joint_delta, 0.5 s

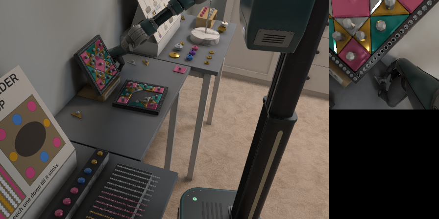R joints 47 56 -85 75 26 -24 65, 574 -342 803, 6 1 -100, 100 -6 6, 1, tips 18 34 106, 19 57 108, 7 44 66, -10 41 59, -21 40 53. Torso joints 828. Base. Camera 333 1042 1640, -1 -80 -60, -100 -5 8

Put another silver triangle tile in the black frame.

R524545496578515461498499t500503498i501495498m500501499r499501499l500501499 B500500500
